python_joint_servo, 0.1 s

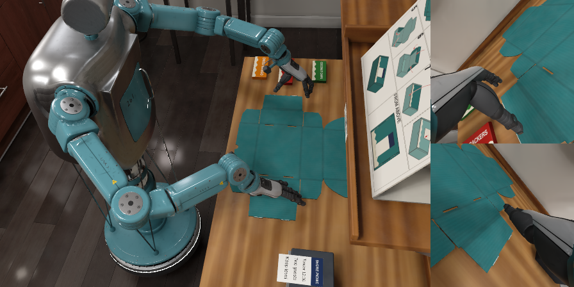R joints 67 45 -71 88 51 -60 36, 578 -244 895, -8 -1 -100, 98 17 -9, 30, tips 55 104 74, 27 144 96, 4 154 102. L joints 68 31 -61 72 47 -70 35, 629 230 917, -13 0 -99, -99 0 13, 96, tips 15 12 123, 21 -106 124, 4 -106 125. Torso joints 330. Base. Camera 642 -919 1977, -18 63 -76, 98 17 -10
right.servo_j([1.165, 0.782, -1.237, 1.543, 0.894, -1.049, 0.634])
right.gripper.move(0.030)
right.move_thumb(0.055, 0.104, 0.074)
right.move_index(0.027, 0.144, 0.096)
right.move_middle(0.004, 0.154, 0.102)
left.servo_j([1.193, 0.547, -1.061, 1.251, 0.819, -1.227, 0.612])
left.gripper.move(0.096)
left.move_thumb(0.015, 0.012, 0.123)
left.move_index(0.021, -0.106, 0.124)
left.move_middle(0.004, -0.106, 0.125)
torso.move(0.330)
base.move(0.000, 0.000, 0.000)

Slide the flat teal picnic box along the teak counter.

right.servo_j([1.121, 0.766, -1.246, 1.505, 0.861, -0.997, 0.635])
left.servo_j([1.153, 0.532, -1.068, 1.216, 0.794, -1.173, 0.611])
